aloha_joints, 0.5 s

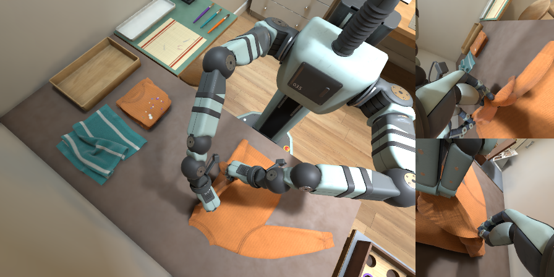R joints 110 11 38 60 7 -39 -76, 628 -45 878, 1 -1 -100, 34 94 0, 0, tips 13 42 101, 18 48 105, 4 44 104, -11 41 102. L joints 102 21 82 88 49 -16 -102, 509 -32 910, 9 0 -100, -6 100 0, 0, tips 10 -56 94, 17 -33 100, 2 -39 103, -10 -39 102. Torso joints 665. Base. Camera 711 -55 1616, -33 -18 -93, -61 79 7
[1.774, 0.368, 1.433, 1.537, 0.847, -0.286, -1.788, 0.00, 0.010, -0.056, 0.094, 0.017, -0.033, 0.100, 0.002, -0.039, 0.103, -0.010, -0.039, 0.102, 1.914, 0.184, 0.672, 1.055, 0.116, -0.682, -1.320, 0.00, 0.013, 0.042, 0.101, 0.018, 0.048, 0.105, 0.004, 0.044, 0.104, -0.011, 0.041, 0.102, 0.665, 0.000, 0.000, 0.000]

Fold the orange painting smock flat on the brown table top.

[1.752, 0.492, 1.356, 1.544, 0.818, -0.419, -2.007, 0.00, 0.018, -0.071, 0.082, 0.016, -0.020, 0.092, 0.004, -0.032, 0.098, -0.010, -0.039, 0.102, 1.860, 0.111, 0.746, 1.047, 0.205, -0.544, -1.262, 0.00, 0.019, 0.073, 0.078, 0.016, 0.023, 0.092, 0.004, 0.036, 0.099, -0.011, 0.041, 0.102, 0.665, 0.000, 0.000, 0.000]
